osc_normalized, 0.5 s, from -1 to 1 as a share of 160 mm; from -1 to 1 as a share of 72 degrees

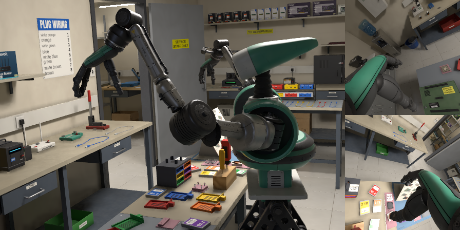R 244 -782 525, 0 0 -100, 67 -74 0, 79, tips 15 0 124, 23 94 126, 6 94 125, -10 40 66, -21 39 59. L 481 330 625, 0 0 -100, -100 1 0, 96, tips 15 12 123, 21 -106 124, 4 -106 125, -13 -107 122, -28 -104 102. Base. Camera 99 1498 763, 15 -97 -18, -99 -14 -6

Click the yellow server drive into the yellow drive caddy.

[0.007, 0.008, -0.470, 0.000, -0.006, -0.123, -0.65, 0.000, 0.000, 0.000, 0.000, 0.000, 0.000, 0.000, 0.000, 0.000, 0.000, 0.000, 0.000, 0.000, 0.000, 0.000, 0.000, 0.000, 0.000, 0.000, 0.000, 0.000, -1.00, 0.000, 0.000, 0.000, 0.000, 0.000, 0.000, 0.000, 0.000, 0.000, 0.000, 0.000, 0.000, 0.000, 0.000, 0.000, 0.000, 0.000, 0.000]
